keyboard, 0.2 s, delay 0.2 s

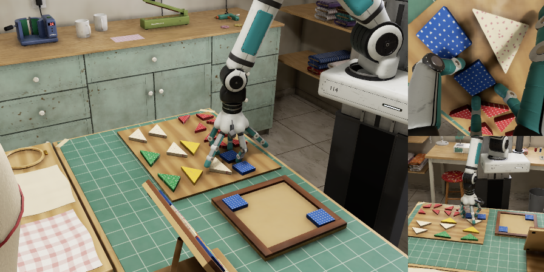R 88 702 1212, 0 100 0, -55 0 83, 67, tips 0 -41 147, 112 -36 129, 25 34 147, -24 34 147, -112 -36 129. Base. Camera 727, 0 47 88, 100 -1 0

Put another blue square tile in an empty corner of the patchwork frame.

> x11 thumb 0 5 0 middle -3 -5 0 ring 3 -5 0
